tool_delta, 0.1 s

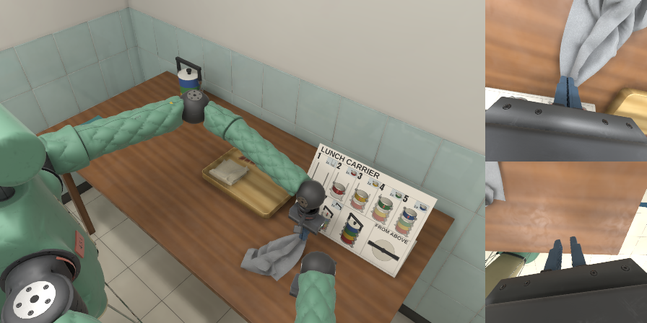R 180 1044 515, 0 100 0, 89 0 -45, 17. L 201 1073 790, 0 100 0, -75 0 66, 2. Base. Camera 1931, 0 68 74, 100 1 0

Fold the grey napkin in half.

R501499501500500498500 L500500500500500500502
